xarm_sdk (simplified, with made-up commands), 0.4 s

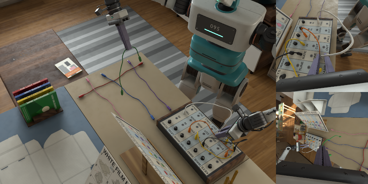R 474 -266 398, 17 56 -81, -20 -79 -58, 2. L 409 245 75, -2 -50 -87, -100 4 0, 19. Base. Camera 1320 452 1325, -53 -41 -75, -62 79 0
right.set_servo_cartesian([473.8, -266.0, 398.2, -144.2, -1.3, -14.9])
right.set_gripper_position(15)
left.set_servo_cartesian([409.0, 244.8, 74.8, 179.9, -29.9, -92.5])
left.set_gripper_position(126)
base.move(0.0, 0.0, 0.0)

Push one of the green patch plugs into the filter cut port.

right.set_servo_cartesian([469.3, -242.5, 419.7, -142.5, -1.0, -15.4])
right.set_gripper_position(2)
left.set_servo_cartesian([409.6, 253.5, 120.7, 179.8, -29.8, -92.4])
base.move(-0.1, 0.0, 0.0)
